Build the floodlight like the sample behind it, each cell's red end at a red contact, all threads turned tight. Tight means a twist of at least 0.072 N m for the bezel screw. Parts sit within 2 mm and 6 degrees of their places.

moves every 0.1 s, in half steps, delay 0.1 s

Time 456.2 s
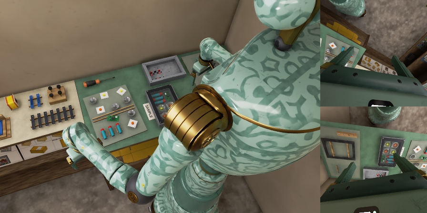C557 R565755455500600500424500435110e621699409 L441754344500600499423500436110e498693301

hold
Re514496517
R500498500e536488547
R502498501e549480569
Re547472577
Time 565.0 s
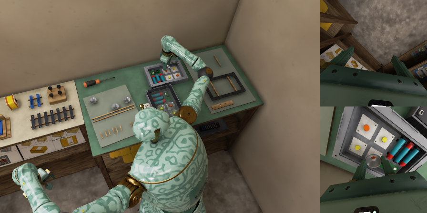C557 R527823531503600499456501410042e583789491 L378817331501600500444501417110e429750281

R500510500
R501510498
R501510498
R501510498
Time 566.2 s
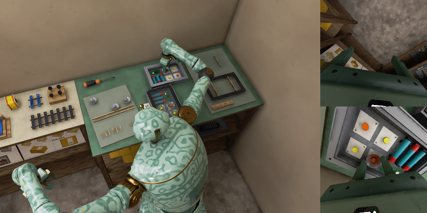C557 R527828531503600500456501410042e584790491 L378818331501600500444501417110e429750281

R503500500
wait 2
R501500498500500500510
R501500498498500499504
hold
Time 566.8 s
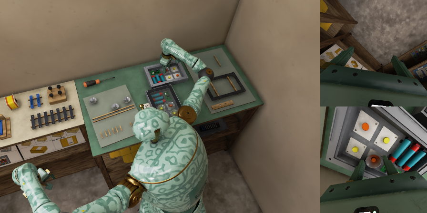C557 R527829531503600500456501410052e584790491 L378817331501600500444501417110e429750281

hold
hold
R501482498
R500460497502500501508
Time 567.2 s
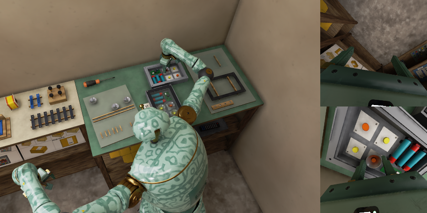C557 R527828531504600499456501410046e583790491 L378817331501600500444501417110e429750281

R488454487
R469462468
R446474446
R428482427
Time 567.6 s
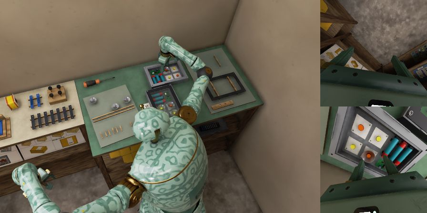C557 R523820527503600500456501410054e582789492 L378817331501600500444501417110e429750281

R417490415500498500500
R413496411
R411498407499498502500
R411500407499498502500
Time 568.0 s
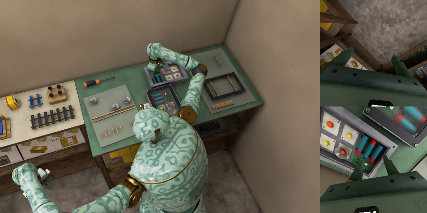C557 R506818509503600501457502410054e574786495 L378817331501600500444501417110e429750281

R410500409499498502500
R408500408499498502500e419474512
R408498408e413470507
R410498409500498503500
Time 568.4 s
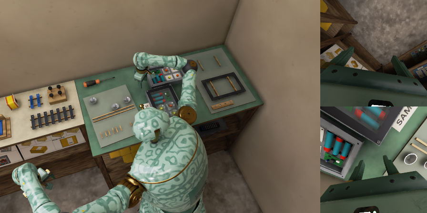C557 R487819490503600501458502409054e559782497 L378818331501600500444501417110e429750281

R416500414
R423504421
R439504437
R455504454499498502500
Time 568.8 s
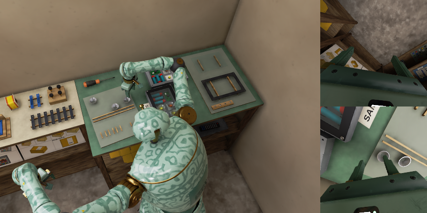C557 R471819472502600501459502409054e540776496 L378817331501600500444501417110e429750281

R474502475
R489502488
hold
hold
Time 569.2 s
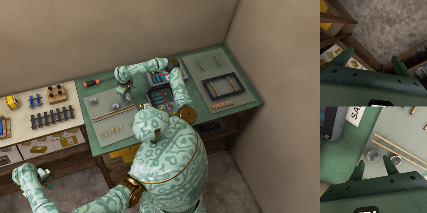C557 R466820468501600501460502408054e532775495 L378817331501600500444501417110e429750281

hold
hold
R502514504
R500532506
R500542506
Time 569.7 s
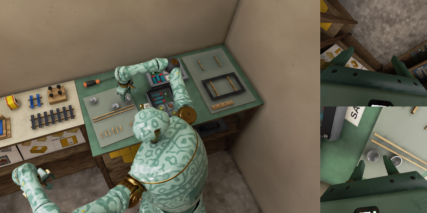C557 R466822468501600501460501408054e532776495 L378817331501600500444501417110e429750281

R502540501
R503530500
R500520500
R500510500
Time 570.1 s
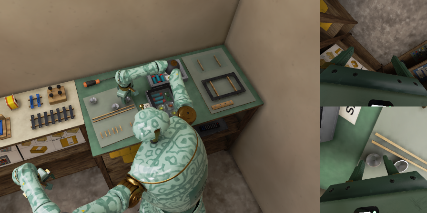C557 R466829469501600501460501408054e533781496 L378817331501600500444501417110e429750281

hold
hold
R501498498500502500484
hold
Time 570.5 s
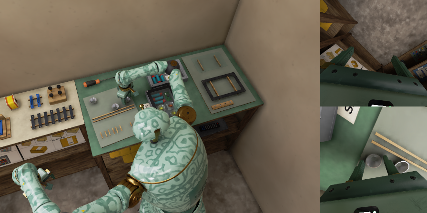C557 R466830469501600501460501408054e532782496 L378817331501600500444501417110e429750281

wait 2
R502498501502500501496
hold
R501498498
hold
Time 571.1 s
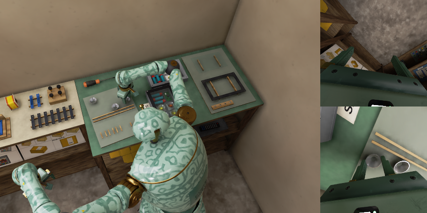C557 R466830469501600501459502409042e533782496 L378817331501600500444501417110e429750281

hold
R502474501
R503448508
R508436533
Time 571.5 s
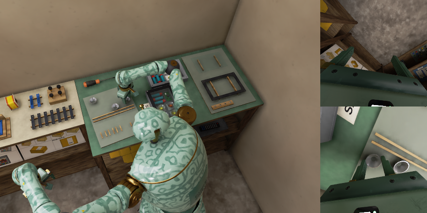C557 R466828469501600501459502409042e533781496 L378818331501600500444501417110e429750281

R516444564498500499500
R524458597
R532470620
R544484627500502500500
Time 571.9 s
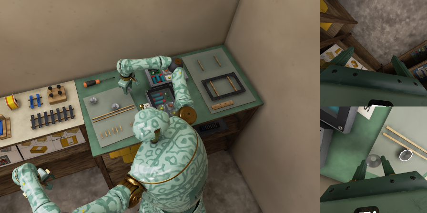C557 R469817481501600500459501409042e538776496 L378818331501600500444501417110e429750281

R558494626
R578500615501502498500
R595500598
R615500572501502498500
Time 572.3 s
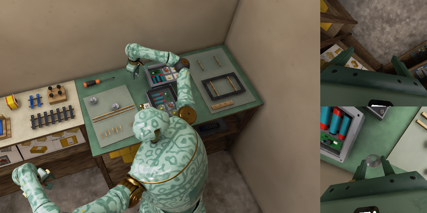C557 R480815507502600499458500409042e549779498 L378818331501600500444501417110e429750281

R628500547501502498500
R638502521501502496500
R638506503
R628514492500502497500
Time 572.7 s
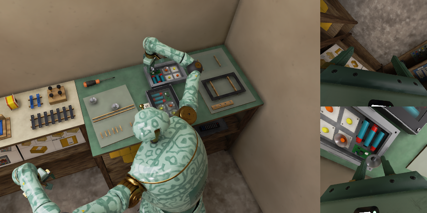C557 R505815519502600500457501410042e569783496 L378817331501600500444501417110e429750281

R617520487
R591520486498502496500
R562518490
R532510493
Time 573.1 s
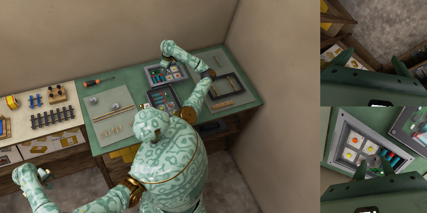C557 R529818517503600500456501410042e588791489 L378817331501600500444501417110e429750281

R511504496500500500500
hold
hold
hold
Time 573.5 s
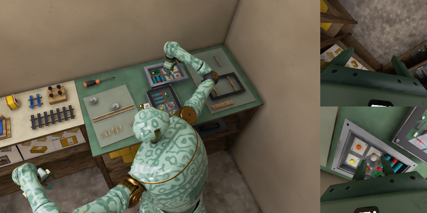C557 R533820517504600499456501410042e591792487 L378817331501600500444501417110e429750281

R501504498
R501508498
R502510501
R500510500
R500512500
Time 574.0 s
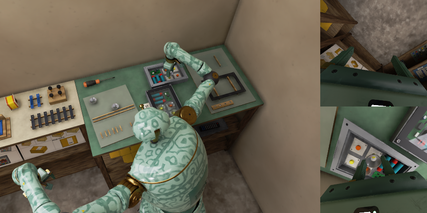C557 R533821517504600499456501410042e591792487 L378817331501600500444501417110e429750281

R501512498
R501510498
R501510498
R500510500
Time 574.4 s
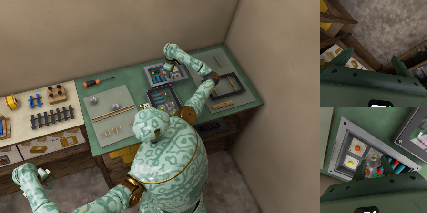C557 R533824517504600499456501410042e592793486 L378817331501600500444501417110e429750281

R500510500
R501510498
R501512498
R503512500
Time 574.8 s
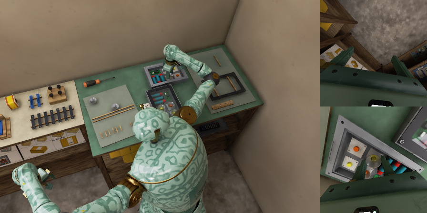C557 R533826517504600499456501410042e593793486 L378817331501600500444501417110e429750281

R500510500
R500510500
R500506500501500498500
hold
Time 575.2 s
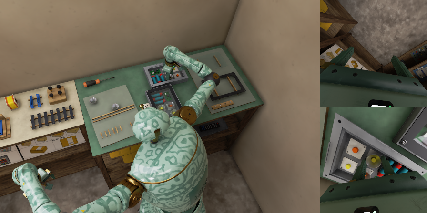C557 R533829517504600500456501410042e593794486 L378817331501600500444501417110e429750281

R501500498500500500500
hold
hold
hold
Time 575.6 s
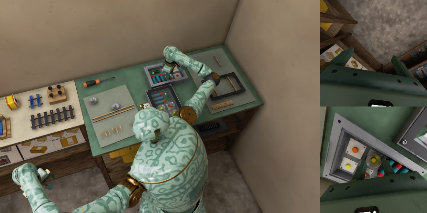C557 R533829517504600500456502410042e593794485 L378817331501600500444501417110e429750281

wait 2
R501500498500500500510
R501500498500500500504
R501486498
R500464500
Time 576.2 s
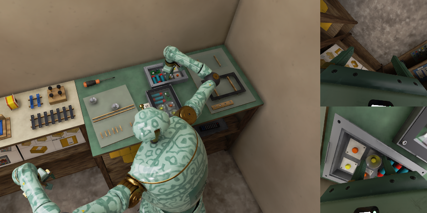C557 R533829517504600500456502410046e593794485 L378817331501600500444501417110e429750281

R485452495500500500508
R461458487
R429470478
R401480468
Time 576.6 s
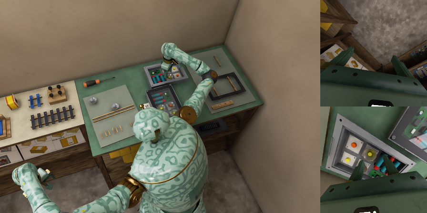C557 R527820515504600500456502410054e589791488 L378817331501600500444501417110e429750281

R385488459502500501500
R379494454
R378498448500500503500
R382500441e406470520
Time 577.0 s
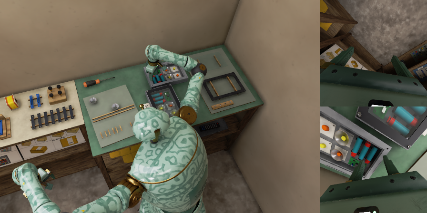C557 R503818506504600500456502410054e573785495 L378817331501600500444501417110e429750281

R387498435
R391496427500500503500
R396498418
R401500412502500504500
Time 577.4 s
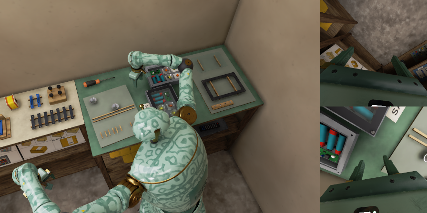C557 R480818491504600500456502410054e552779498 L378817331501600500444500417110e429750281

R407500406
R412500400
R420500402499500504500
R429502407
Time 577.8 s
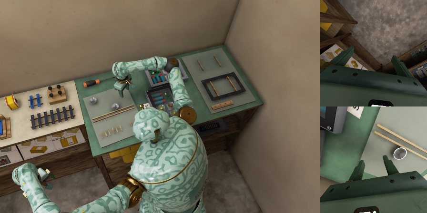C557 R461819471502600501456502410054e531775494 L378817331501600500444501417110e429750281

R443504422
R457504442e446500477
R475502465e469504487
R490500484e488504495
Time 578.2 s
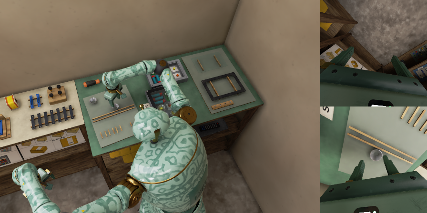C557 R450819456501600501456501410054e516773488 L378818331501600500444501417110e429750281

hold
hold
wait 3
R502498501
hold
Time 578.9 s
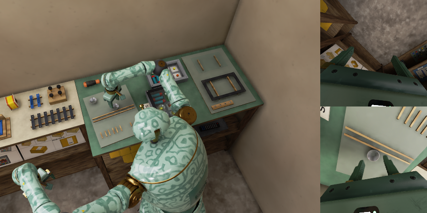C557 R450819455500600501456501410054e514773488 L378817331501600500444501417110e429750281

hold
hold
R500516500
R500532503
R500542503
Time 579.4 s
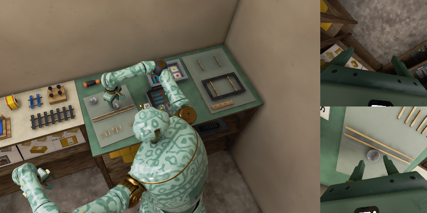C557 R450820455500600501456501410054e514774488 L378817331501600500444501417110e429750281

R500540500
R501532498
R501520498
hold
